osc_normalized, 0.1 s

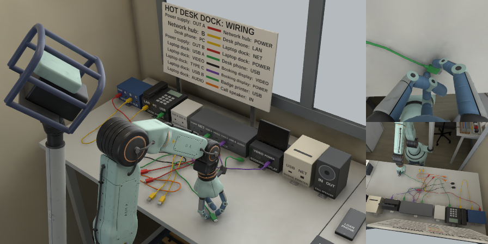R 349 -47 16, -4 -8 -100, -43 -90 9, 31, tips 0 28 102, 18 10 147, -18 10 147. Base. Camera -501 -759 1179, 59 56 -58, 65 -76 -7

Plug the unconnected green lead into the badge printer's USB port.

[0.000, 0.000, 0.000, 0.000, 0.000, 0.000, 0.61, 0.000, 0.000, 0.000, -0.020, -0.014, -0.001, 0.025, -0.017, 0.000, 0.000, 0.000, 0.000]
